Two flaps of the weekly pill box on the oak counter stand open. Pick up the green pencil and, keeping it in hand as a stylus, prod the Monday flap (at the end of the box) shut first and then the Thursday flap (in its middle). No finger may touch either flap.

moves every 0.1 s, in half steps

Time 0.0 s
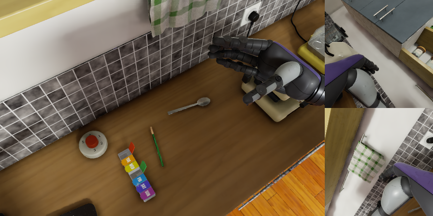C559 R545641368406486470470501595168t526482716i537682718m507683719r478684713l451681680e694731292 L435624262495494600598519506168t526518716i537318718m507317719r478316713l451319680e472725108

R502498498 L502498498
R504494499 L504492499e519508517
R504482499e488482514 L504480499e561520543
R504466497e491466516 L504466497e587516561
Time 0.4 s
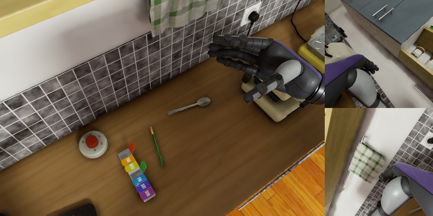C559 R545638368406485470470501595168t526482716i537682718m507683719r478684713l451681680e695730292 L435622262496494600598520505168t526519716i537318718m507317719r478316713l451319680e477727112

R504452497e491456518 L503454495e592502568
R504444497e488452521 L501446496e587488573
R504450499e487452519 L502448498e575478565
R504454499e488454514 L502452500502496500500e565472553
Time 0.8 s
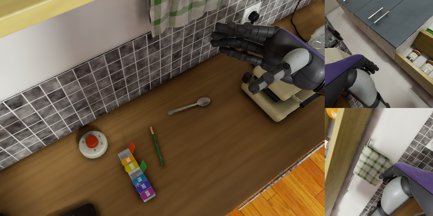C559 R545627367406486470470501595168t526482716i537682718m507683719r478684713l451681680e695720294 L435611261496495600598520505168t526519716i537318718m507317719r478316713l451319680e494724125

R502458498e488456512 L502458500e559470542
R502456498e486456513 L502458500e554466541
R502460500e486458511 L502460498e550466537
R504462499e486458511 L504458497e546464536
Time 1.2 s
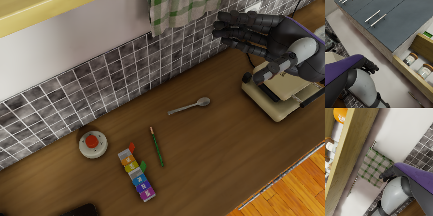C559 R545618367406486470470501595168t526482716i537682718m507683719r478684713l451681680e696710294 L435601261496494600598520505168t526519716i537318718m507317719r478316713l451319680e505717132

R504460499e486458511 L502460498e546462540
R504460499e486458513 L502460500e549460542
R502464500e488458510 L502464498e553460541
R502476500e489462504 L502474498e555462534
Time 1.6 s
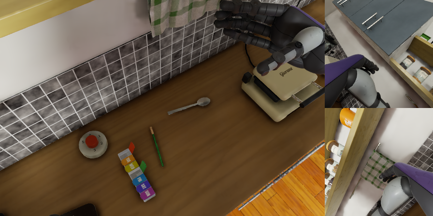C559 R545611368406486470470501595168t526482716i537682718m507683719r478684713l451681680e697701294 L435594261496494600598520505168t526519716i537318718m507317719r478316713l451319680e516709140

R504488497e489478504 Le549476533
R504498497
hold
hold
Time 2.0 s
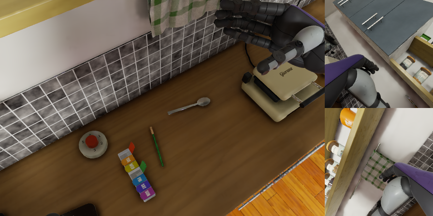C559 R545610368406486471470501595168t526481716i537682718m507683719r478684713l451681680e697698292 L435594262495494600598520506168t526519716i537318718m507317719r478316713l451319680e523707143

L504494497
hold
Ri499500500m500491500r500499500
Ri495500500m500450492r500469501l501490505
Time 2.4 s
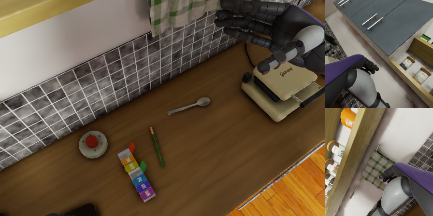C559 R545610368406486471470501595168t526482716i536682718m507677719r478683713l451681680e697698293 L435593261495494600598520506168t526519716i537318718m507317719r478316713l451319680e524707143

Ri492500499m502408456r501417481l505446510
Ri491500499m503411426r504392429l512397480
Rm502449424r504426411l511401430
Rm502484456r503472428l505447423
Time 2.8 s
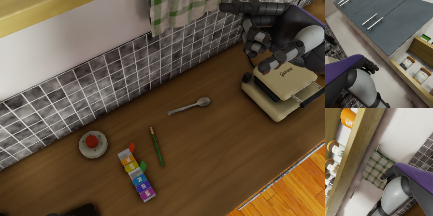C559 R545609367406486470470501595123t526481716i527682717m510578640r482570634l461566639e697698293 L435593261495494600598520506168t526519716i537318718m507317719r478316713l451319680e524707143

Rr501498470l502492451
Rm501499495l500504482
Rr500500496l501501492
Rt500502501i500494502m500500498l501500494
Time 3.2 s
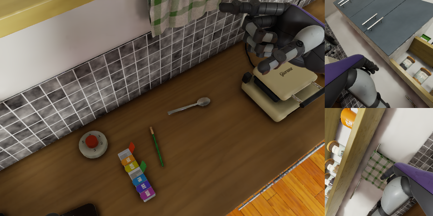C559 R545609367406486470470501595122t526481716i526682717m511577631r482570618l462569607e697698293 L435593261495494600598520506168t526519716i537318718m507317719r478316713l451319680e524707143

R495506497506498499500t500510501i500483502
R487516494515494495500t500513502i500482502
R478526490523490492500t500513501i500488500
R471532487529486491500t500508501i500490500
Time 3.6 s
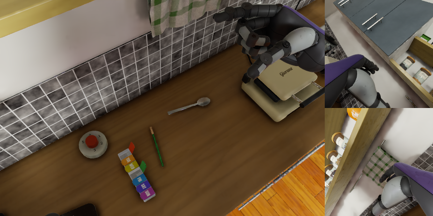C559 R541614365407494463464489593099t527494718i526663720m511576630r482570615l462568605e700695296 L435593261495494600598520506168t526519716i537318718m507317719r478316713l451319680e524707143

R467536486533486490500i500489500
R467538486532488488500i500489500
R467536486530488488500t500502498i500489500
R469536486530488488500t500508499i500489500
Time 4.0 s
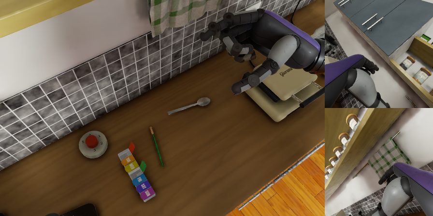C559 R533624362412512454452470583087t527499718i526648720m511576630r482570615l462568605e700690304 L435593261495494600598520506168t526519716i537318718m507317719r478316713l451319680e524707144

R467536486532488488500t500510500i500489500
R466536484532488488500t500510500i500489500
R466534482530488488500t500511500i500488499
R466536482532488488500t500510500i500488493
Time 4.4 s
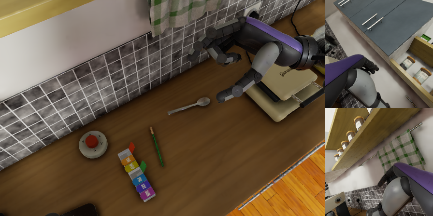C559 R525633358419531450441456567066t527513718i527633719m511576630r482570615l462568605e694687311 L435593261495494600598519507168t526519716i537318718m507317719r478316713l451319680e524707144

R466536484532488488500t499510500i500488486
R466536482532488488500t500511500i500495491
R468538482532488488500t500511500i500498493
R468540482532488488500t500511500
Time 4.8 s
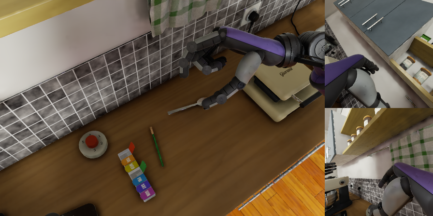C559 R518643355429550451430447548049t527526718i527624707m511576630r482570615l462568605e687683319 L435593261495494600598519507168t526519716i537318718m507317719r478316713l451319680e524707144

R468538482533490490500t500511495i500499498
R468538482533490490500t500512489
R470540481533488490500t500507491
R472540481535488489500t499504493
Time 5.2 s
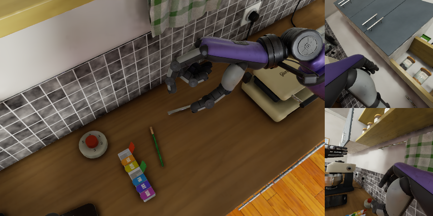C559 R511654351438567459421444526036t527538708i527624706m511576630r482570615l462568605e681679325 L435593261495494600598519507168t526519716i537318718m507317719r478316713l451319680e524707144

R472542481535488489500t500502498i501498499m500500499
R472542481533488490500t500499501i500499500
R474544480533488490500t500501498
R474544482533488490500t500500497i499501500
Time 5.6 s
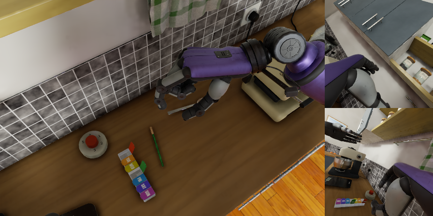C559 R505665348449581471415447503034t526540707i527623705m511576629r482570615l462568605e674674331 L435593261494494600598519507168t526519716i537318718m507317719r478316713l451319680e524707144

R474544482533488490500m500500501
R476544482533488492500t501500498
R476546480533488492500
R478548480533488492500
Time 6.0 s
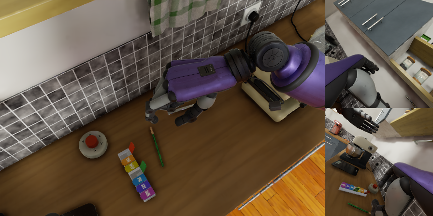C559 R499677346458590487412457482034t527540704i527624705m511576630r482570615l462568605e667671334 L435593261495494600598520507168t526519716i537318718m507317719r478316713l451319680e524707144

R478548482533488492500
R480550481533486492500
R482550481533486492500
R482550481533486492500
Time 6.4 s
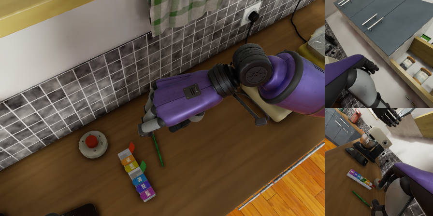C559 R495689344466594507412471463034t527540704i527624705m511576630r482570615l462568605e661670336 L435593261495494600598519507168t526519716i537318718m507317719r478316713l451319680e524707144

R483546483529488492500
R485536487525490493500
R494522491516494497500
hold
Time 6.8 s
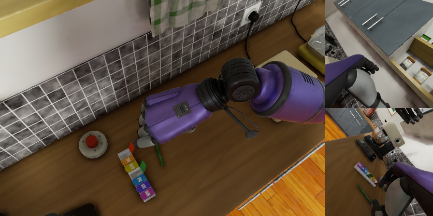C559 R492696342470593520413482454034t527540704i527624705m511576630r482570615l462568605e656669336 L435593261495494600598519506168t526519716i537318718m507317719r478316713l451319680e524707144

hold
R502498500498498500500
R502500498
Rt500501499i501498497
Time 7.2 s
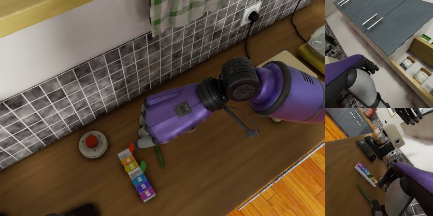C559 R492696342470593519414481453034t527540704i527624705m511576630r482570615l462568605e656669336 L435593261495494600598519506168t526519716i537318718m507317719r478316713l451319680e524707144

R502500500497502496500t501508493i502490493
R502504500492500491500t501508497i500496499m500500499r500501499l501500499
R502510498487500486500t500499500i500500499m500500499r500501500l501500500
R501514496484500481500t501499497i501499498m499500500
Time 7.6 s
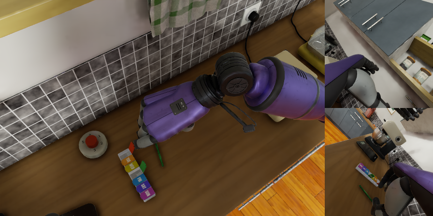C559 R493698342478597512412485455027t528545701i528619702m511576629r483570615l463568604e652668337 L435593261495494600598519506168t526519716i537318718m507317719r478316713l451319680e524707144

R501514496484500479500t501500496i501498496m500500501r500500501
R501516496481500477500i501497497
R500516498481500477500t500503499i500497499
R498516498484500479500i500496500
